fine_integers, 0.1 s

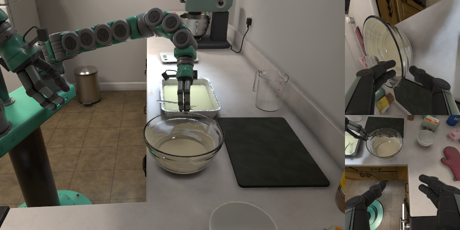R 598 -440 299, 56 15 -82, 34 -94 6, 70, tips 0 -44 146, 12 43 147, -12 43 147. L 832 -112 121, 17 -65 -74, -2 75 -66, 27, tips 0 23 145, 12 -22 147, -12 -22 146. Camera 996 -953 597, -21 84 -51, 97 25 2
59791,-44050,29921,-28944,-5424,-9363,6965,0,-4409,14567,1152,4259,14672,-1151,4273,14667,83158,-11153,12102,-1181,27926,-10562,2736,0,2259,14531,1151,-2215,14691,-1152,-2158,14640

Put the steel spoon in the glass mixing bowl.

59787,-44050,29924,-28946,-5422,-9365,7022,0,-4438,14568,1152,4294,14674,-1152,4308,14668,82597,-9316,14503,-1350,27945,-10614,2798,0,2330,14555,1151,-2273,14636,-1151,-2202,14671
